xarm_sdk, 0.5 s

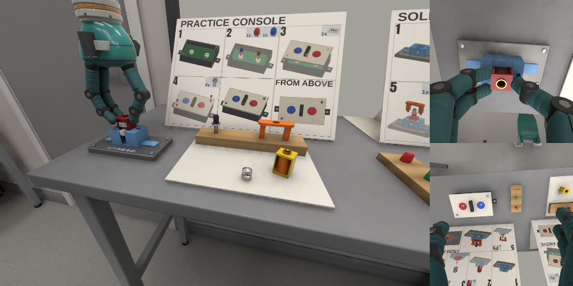R 402 -309 375, 0 0 -100, 0 100 0, 126, tips 0 -75 146, 12 74 147, -12 74 147. L 456 268 73, -1 2 -100, 1 -100 -2, 22, tips 0 20 145, 12 -19 146, -12 -19 146. Base. Head 14 28. Camera 196 22 178, 86 21 -47, 24 -97 0
right.set_servo_cartesian([401.9, -309.1, 375.2, 179.9, 0.1, 179.9])
right.set_gripper_position(850)
right.move_thumb(0.0, -74.9, 145.6)
right.move_index(11.5, 73.6, 146.7)
right.move_middle(-11.5, 73.6, 146.7)
left.set_servo_cartesian([456.3, 267.8, 73.4, -178.9, 0.6, 0.8])
left.set_gripper_position(145)
left.move_thumb(0.0, 19.7, 145.1)
left.move_index(11.5, -19.0, 146.5)
left.move_middle(-11.5, -19.0, 146.5)
base.move(0.0, 0.0, 0.0)
head.move(13.8, 28.1)

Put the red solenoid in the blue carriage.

left.set_servo_cartesian([456.2, 267.4, 62.9, -178.9, 0.6, 0.9])
left.set_gripper_position(45)
left.move_thumb(0.0, 11.3, 142.3)
left.move_index(11.5, -12.3, 144.6)
left.move_middle(-11.5, -12.2, 144.6)
base.move(-0.1, 0.0, 0.0)
